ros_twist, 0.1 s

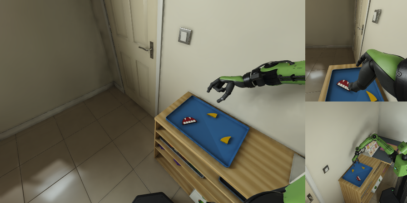R 520 -365 243, -9 45 -89, 98 20 0, 40, tips 15 9 124, 15 85 125, 6 44 74, -10 40 66. Base. Head -7 46. Camera 131 -9 637, 69 -8 -72, -12 -99 0

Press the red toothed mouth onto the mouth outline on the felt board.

twist: {linear: {x: 0.000, y: 0.000, z: 0.000}, angular: {x: 0.00, y: 0.00, z: 0.00}}
gripper: {position: 0.040}
thumb: {thumb_x: 0.000, thumb_y: 0.000, thumb_z: 0.000}
index: {index_x: 0.000, index_y: 0.000, index_z: 0.000}
middle: {middle_x: 0.000, middle_y: 0.000, middle_z: 0.000}
ring: {ring_x: 0.000, ring_y: 0.000, ring_z: 0.000}
cmd_vel: {linear: {x: 0.000, y: 0.000}, angular: {z: 0.20}}
head: {pan: 0.00, tilt: 0.00}
